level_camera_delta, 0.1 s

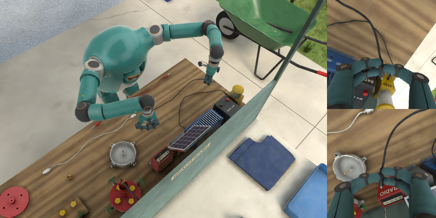R -17 1304 764, 1 100 2, 95 -2 32, 3, tips 0 -11 128, 12 9 130, -12 10 130. L 332 1303 1093, -1 100 0, 40 0 92, 4, tips 0 11 128, 12 -9 130, -12 -10 130. Base. Camera 1459, 4 83 56, 100 -5 0

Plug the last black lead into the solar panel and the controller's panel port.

R529516497499483500497t500515490i500488492m500486492 L492517466500517500496t500485490i500512493m500514492 B500500500
